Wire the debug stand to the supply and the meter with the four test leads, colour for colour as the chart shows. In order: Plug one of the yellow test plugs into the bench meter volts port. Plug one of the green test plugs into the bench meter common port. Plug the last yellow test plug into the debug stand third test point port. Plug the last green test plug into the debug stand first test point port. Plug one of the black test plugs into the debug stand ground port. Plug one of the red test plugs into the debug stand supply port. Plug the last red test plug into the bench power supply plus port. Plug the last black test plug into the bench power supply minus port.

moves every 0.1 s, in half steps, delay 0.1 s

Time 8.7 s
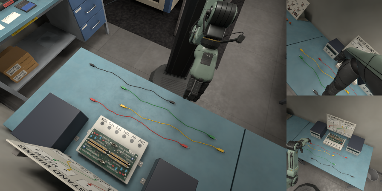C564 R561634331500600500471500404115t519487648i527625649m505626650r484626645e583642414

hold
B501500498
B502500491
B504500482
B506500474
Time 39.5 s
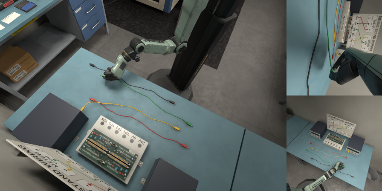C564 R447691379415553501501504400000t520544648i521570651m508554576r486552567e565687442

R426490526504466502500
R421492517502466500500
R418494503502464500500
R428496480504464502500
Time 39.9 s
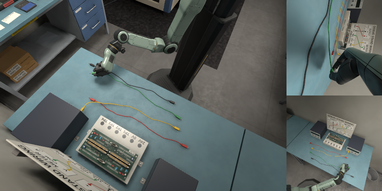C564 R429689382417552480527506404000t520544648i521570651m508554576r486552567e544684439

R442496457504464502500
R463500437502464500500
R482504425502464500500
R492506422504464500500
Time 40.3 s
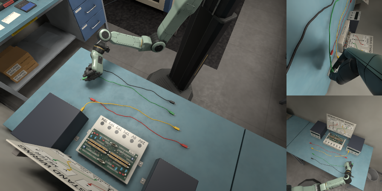C564 R421689370424552461550508414000t520544648i521570651m508554576r486552567e529678436

R494508422504464500500
R492508422502464500500
R490510425502464500500
R487508435504466502500
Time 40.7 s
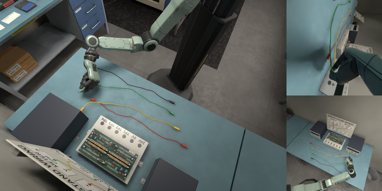C564 R420691352437552443571510431000t520544648i521570651m508554576r486552567e515670429

R485508445504470502500
R484508455502474500500
R485508461502480500500
R485508469502488500500
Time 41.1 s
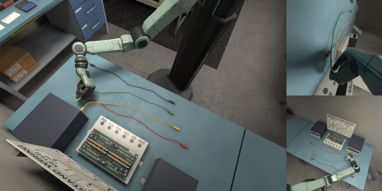C564 R417693340451553431585512449000t520544648i521570651m508554576r486552567e501656421

R488506479
R493502489500498500500
Rt502511497i502488496
Rt501507498i501492497m500501499
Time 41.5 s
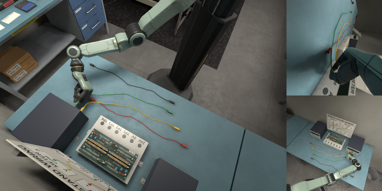C564 R415694335454553429587512452000t520544648i521570651m508554576r486552567e494647417

Rt501505498i501494498m500500501r500500501
Rt501506498r500499501
R500500498m500499502r500499502
R498502498m500500502
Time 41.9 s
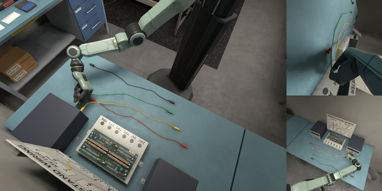C564 R415694335454553429587512452000t520543648i521570651m508553577r486551569e494647417

R496502496500498500500
R493500493
R493498491
R498500494
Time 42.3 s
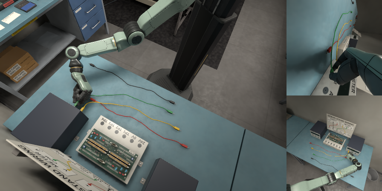C564 R414695334454553429587512453000t520543648i521570651m508554578r486551569e492644416

R498498496
R498498496
R500496498
R500496498
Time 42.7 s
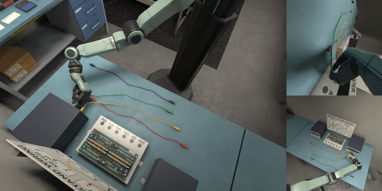C564 R413694333454553429587512453000t520543648i521570651m508554578r486551569e491643415

hold
R500500498i501493498
R498502498t501508498i501492498
R498502496t501506498i501494498m500500499
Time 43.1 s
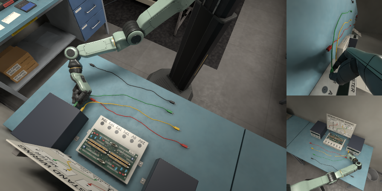C564 R413694333454553429587512453000t520543648i521570651m508554578r486551569e491643415

R498502494t501507498i501492498
Rt501508498i501491497r500500499
Rt501510498i502490497m500500499r500501499
Rt501511497i502488496r500501498
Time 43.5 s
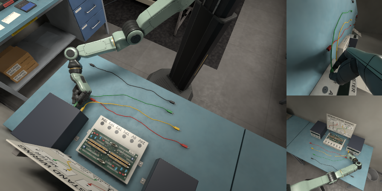C564 R413694333454553429587512453000t521543648i521570650m508554577r486551569e491642415

Rt501512496i502487496m500500499
Rt501513496m500500499
R498500496t501518493i503481493r500500501
R496500494t502527489i505471488
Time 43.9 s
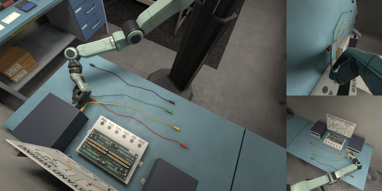C564 R413694333454553429587512453000t521544648i521570651m508554576r486552568e491642415

R493502491t503529488i506470487
R491502485i506470486r500500499
R491500483
R488500481i506470486
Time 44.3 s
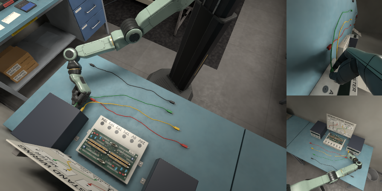C564 R412695332455553429588512453000t521545648i521569650m508554576r486552568e489639414

R488500479
R490502481
R491502483
hold
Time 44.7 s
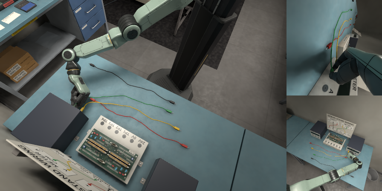C564 R411694330455554429588512453000t521545648i521569650m508554576r486552567e485632412

hold
R495502490
R500502496
R500502498
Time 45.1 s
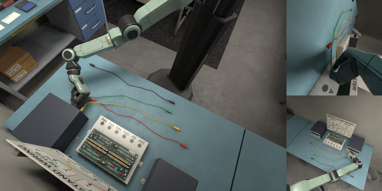C564 R412694331455554429588512453000t521545648i521569650m508554576r486552567e486634412

R500502502t501522492i504477491
Rt500507498i501492498
Rt501500500i500501500
R500500500t501500500
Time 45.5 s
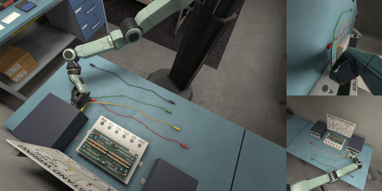C564 R412694331454553429587512453000t520544648i521570651m508554576r486552567e488638413

Rt501499500
Ri500500499
Rt501497499i500502499
R500500500t500494499i499506499m500499503r500499503
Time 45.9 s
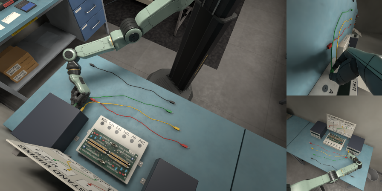C564 R412694331454553429587512453002t521542648i521572650m508554576r486552567e489638413

Rt499493500i499506500m500497505r500499506
Rt498496501i499504501m500499509r500499506
Ri500500501m500501506r500499507
R504496506i500499500m500500504r500499506
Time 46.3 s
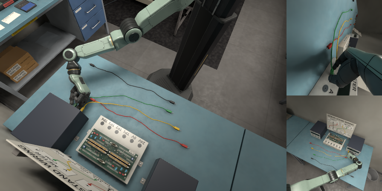C564 R412694331454553429587512453010t520535649i520578650m508552583r487550573e489638413

R509490511m500500503r500498505
R518486519500500498500
R526480524m500500503
R540480517501504492500
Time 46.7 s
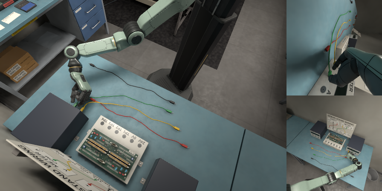C564 R415692334454554429587512453010t519536649i521577650m508552587r487548579e492644415

R555484505503510484500m499501502
R568488494504514476500
R573490488506516471500
R571490484505516469500
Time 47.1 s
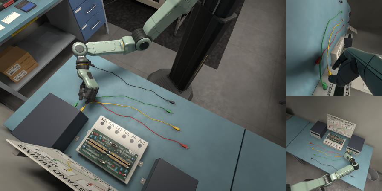C564 R429688335457564436583500444010t519536649i521577650m508553589r487548579e505659418

R573492482505518467500
R573492482505518465500
R571494480505516467500
R569494480505518467500
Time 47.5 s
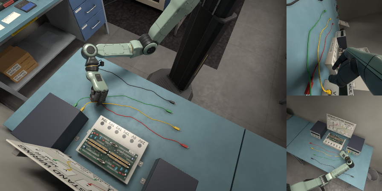C564 R445687332466576445572483433010t519536649i521577650m508553589r487548579e514666418

R571496480505518467500
R571496480505518467500
R571496480505516467500
R569496480505516467500
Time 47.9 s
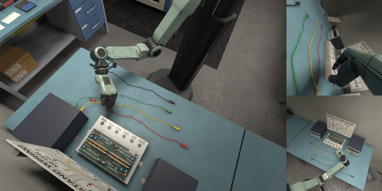C564 R460687328477585452558472423010t519536649i521577650m508553589r487548579e521670417

R569496480505518467500
R569496480505518467500
R569496480505518467500
R569496480505518467500
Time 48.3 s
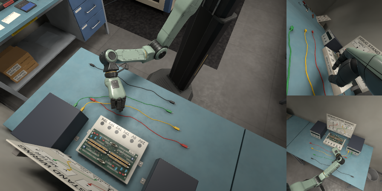C564 R478686323495591459536463414010t519536649i521577650m508553589r487548579e531675417

R569498480505518467500
R569498482505518467500
R569498482505516469500
R569498480505516469500
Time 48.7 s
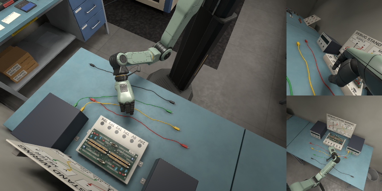C564 R494685320512592463514461409010t519536649i521577650m508553589r487548579e538679418

R569496480505518467500
R569498482507518467500
R569500482505518467500
R569502482505518467500
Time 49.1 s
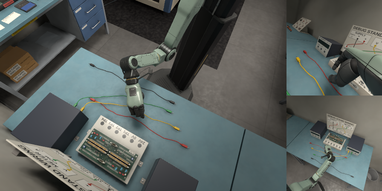C564 R510685315529589465492465407010t519536649i521577650m508553589r487548579e546681420

R569502482505518467500
R569504482505518467500
R567508482505518467500
R569510482505518469500
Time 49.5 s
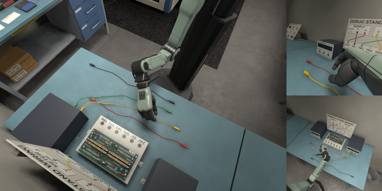C564 R526686311546581463471474408010t519536649i521577650m508553589r487548579e553684423

R569514482507518469500
R565518483505518467500
R557524485505518467500
R545528488506516473500
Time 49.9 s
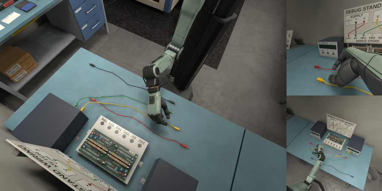C564 R539688308557572461456487411010t519536649i521577650m508553589r487548579e558685426

R533530489502512480500
R521526492501506488500
R512518495
R506510498500502498500
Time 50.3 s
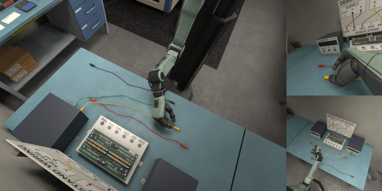C564 R547694305563565458448495415010t519536649i521577650m508553589r487548579e562686430

hold
hold
R506508498500498502500
R513516493500496502500
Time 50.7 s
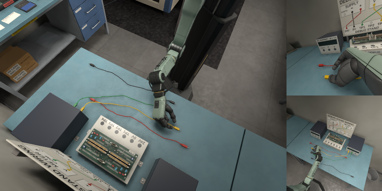C564 R547695305563564457448495415010t519536649i521577650m508553589r487548579e563686430

R517526489500494502500
R519532486500494500500
R517530489498496500500
R511526493
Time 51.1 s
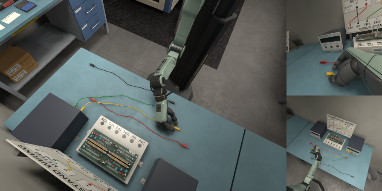C564 R551701303565565460452495413010t519536649i521577650m508553589r487548579e563686429

R508520495
R506518498t497499500
R504516498t495502500i500496500
Rt495503500i500495500
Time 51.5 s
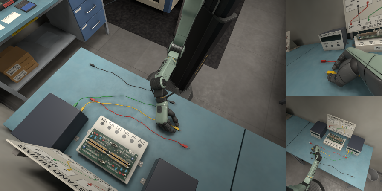C564 R552703302565564460452494413008t524538648i521577650m508553589r487548579e563686429

hold
Rt495504500i501494500
Rt495504500i501494500
Rt495505500i501493500
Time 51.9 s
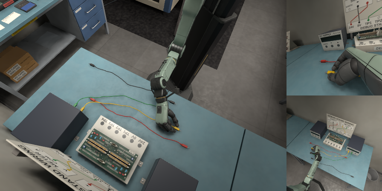C564 R552703302565564459452493413003t525540649i522572651m507553589r487548579e563686429

Rt494505499i500493499
Rt495502499i500496499
Rt495506498i501492497m500500499r500500499
Rt496511496i502487495m501500496r500500496
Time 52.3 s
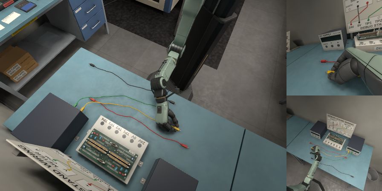C564 R552703302565564459451493413001t525541649i522570651m507553589r487548579e563686429

Rt496514496i502486495
Rm500500496r500500496
R504512500t496513496m500500496r500500497
R504508500m500500496r500500497
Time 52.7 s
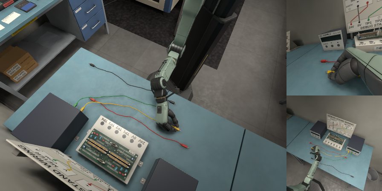C564 R552703302565564459452494413000t525542649i522568650m508553585r487548575e563686429

R502500500m500500496r500501497
R502486500
R502472500m500500496r500501497
R500464500t499509497i502490497r500501497
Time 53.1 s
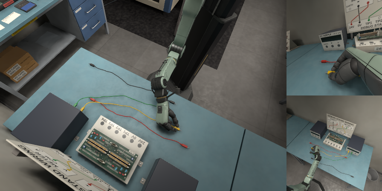C564 R552701302565565460452494413000t522542649i522568650m508553580r487549571e563686429

R500468500t500505498i501494498m500501497
R500476500500498500500t500506498m500501499r500501499
R500488500r500501500
Rm500500501r500501501
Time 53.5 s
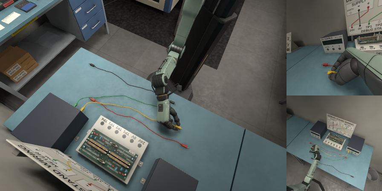C564 R552695302565565460452494412001t522542649i522569650m508554577r487550569e562686428

hold
hold
R494496500500500502500
R486490499500498504500
R472480498501494512500
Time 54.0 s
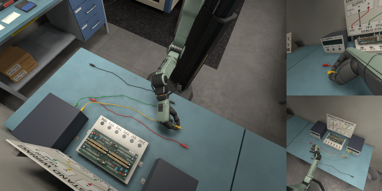C564 R552694302564566461452494412001t522542649i522569650m508554578r486551570e562685427

R458472498502490522500
R448466496502488530500t501507498
R444462497503486534500m500499501
R442460497503486534500
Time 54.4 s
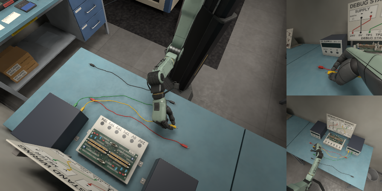C564 R541688302554577466461487409001t522542649i522569650m508554578r486551570e556683419

R439460495503486534500
R440464497505486534500
R440466497505486534500
R438468497503486534500
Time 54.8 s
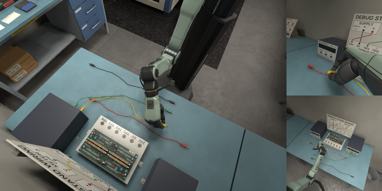C564 R529681301538588472474481405000t522542649i522569650m508553579r486551570e550680411

R438468497503486534500r500499500
R438472497503486534500
R438474497503486534500
R436478497503486534500
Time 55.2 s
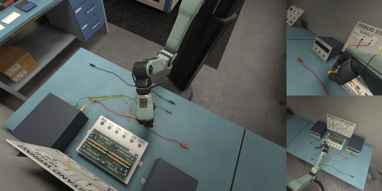C564 R514675301517596477489478403000t523542649i522569650m508553579r487551570e543675403

R436480497503486534500m500501499
R434484498503486534500t501508498i501492498r500501500
R434490498503486534500t502509498i501491498r500501499
R434496498503486534500t501510497i501490497m500500499
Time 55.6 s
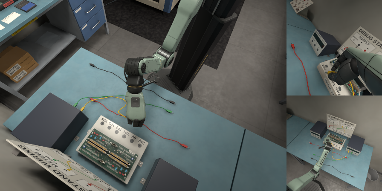C564 R497670300491598480508480402000t523542649i522569651m508554578r486551569e535669397

R434500498503486534500t501511497i502488496m500500498r500501498
R434504500503486534500t501512496i502487495
R434510500501486534500t501513496
R434516500501486534500
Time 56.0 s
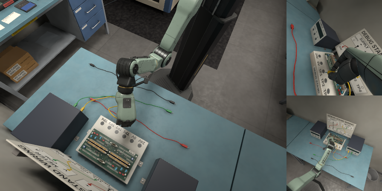C564 R481671299469593479523486404000t524542649i522568650m508554576r486552567e531666396

R438520499503486534500t500513496
R448530498503486534500
R458538500501488532500
R476540502500490526500
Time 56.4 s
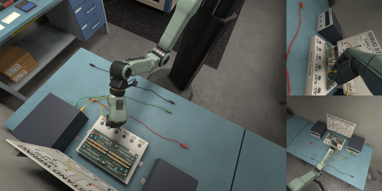C564 R468675299451584477535495406000t524542649i522568650m508554576r486552567e530666397

R494536502501494518500
R502528502501496508500t500511497i502489497
R502516500t499507498i501493498
R500506500t499505498i501494498m500500501r500499501
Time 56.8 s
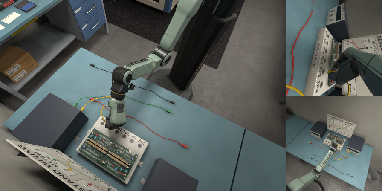C564 R465682299442577475540501409000t524543649i522569650m508554576r486552567e533669400

hold
Rm500500502r500499502
Rt499506499
R500500500
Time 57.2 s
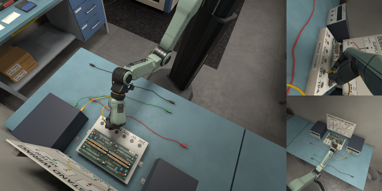C564 R465683299442577474541500409000t524542648i522569650m508554577r487551569e533669400

hold
R500502498504500500500
hold
R500502498504500498500
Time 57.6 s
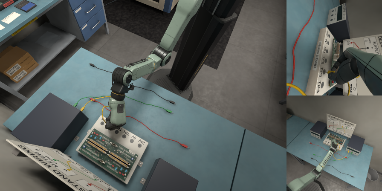C564 R465684299442578476541502409000t524542649i522569650m508554578r487551569e533669400

R500504498
R500504500
R500508500
R500508500
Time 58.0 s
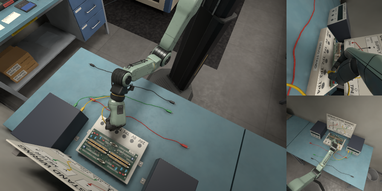C564 R465684299443578477541503409000t524542649i522569650m508554578r487551569e532669399

R500508500
R500508500
Rt500507498i501493498
Rt501509498i501492498
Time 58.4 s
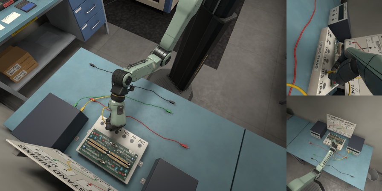C564 R465686299442578476541502409000t523542649i522569650m508554578r487551569e533669400

Rt501510497i501491497m500500499r500500499
Rt501511497i502489497
Rt501511496i502487496m500500498r500501498
Rt502515495i503483494m500500499r500501499
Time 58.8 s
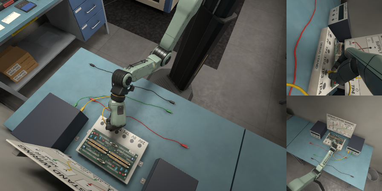C564 R465686299442578476541502409000t523543649i521569651m508554577r487551569e533669400

R500508502t503524490i505474489
R500510504t503529488i506470487
R499516506t503529488
R497522506i506470486
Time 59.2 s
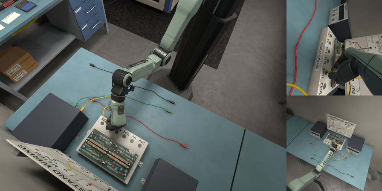C564 R465686299442578476541502409000t524544648i521569651m508554576r487552568e533669400

R497526506
R497532506
R495532506
R492532505t500528488i506469486m500500499
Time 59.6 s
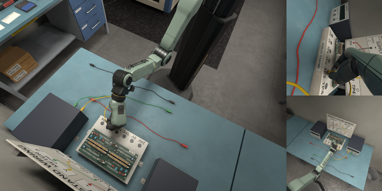C564 R465688299442578475541501409000t523544648i521569651m508554576r487552568e534670401

R490526503
R490526505
R490526503
R490526503
